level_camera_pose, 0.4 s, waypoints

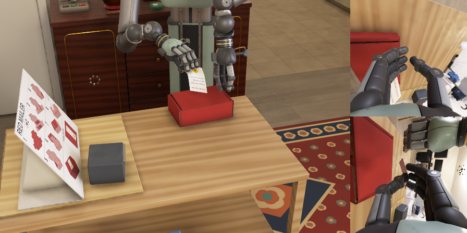R 42 742 1614, 63 38 -68, 26 -93 -27, 0, tips 0 -8 144, 23 3 146, 0 6 146, -23 0 144. L 175 793 1546, 7 95 -30, 31 -30 -90, 4, tips 0 12 145, 23 -10 146, 0 -10 147, -23 -9 146. Base. Camera 934, -1 51 86, 100 2 0
R510686653563538432526407473000t500500500i500500500m500500500r500500500 L544698637507595470531470410004t500500500i500500500m500500500r500500500 B500500500

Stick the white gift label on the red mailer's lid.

R511696654563538432527407473000t500505498i500498500m500487494 L544698637507595470531470410005i500500501
